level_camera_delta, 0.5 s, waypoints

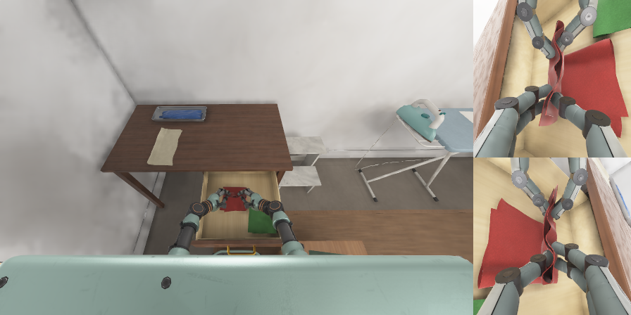R 24 842 332, -64 55 54, 0 -70 72, 0, tips 0 -4 146, 12 7 148, -12 8 146. L -59 840 332, 53 61 59, 0 69 -72, 0, tips 0 6 146, 12 -8 148, -12 -12 147. Base. Head 0 55. Camera 1601, 0 82 57, 100 0 0

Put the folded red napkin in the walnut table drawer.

R500505496499500500500t500518490i500484493m500488495 L500506494499500500500t500482490i500516493m500515494 B500500500 E500500
